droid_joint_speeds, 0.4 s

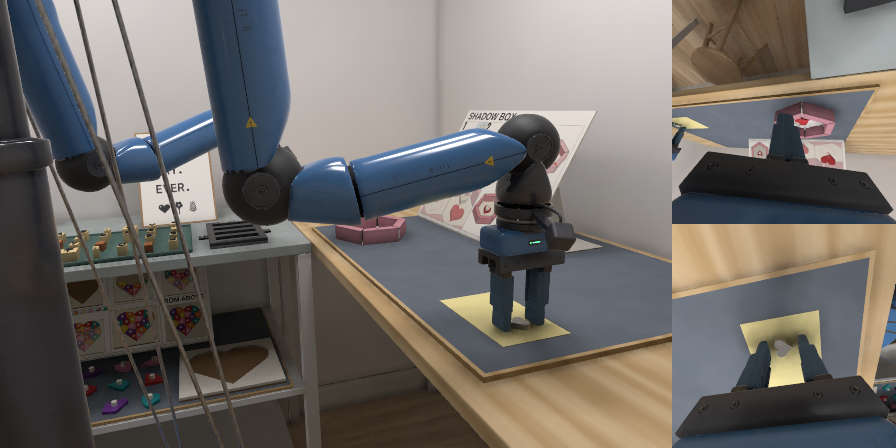R joints 58 -4 106 0 -102 -103, 257 -496 24, 0 0 -100, -71 70 0, 40. L joints -15 7 101 28 -86 -50, 507 -8 103, 21 -54 -82, 93 36 0, 0. Torso joints 716. Base. Camera -394 -588 307, 85 47 -23, 48 -88 -4

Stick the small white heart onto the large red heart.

[0.00, 0.00, 0.00, 0.00, 0.00, 0.00, 0.82, 0.00, 0.00, 0.00, 0.00, 0.00, 0.00, 1.00, 0.000, 0.000, 0.000, 0.000]
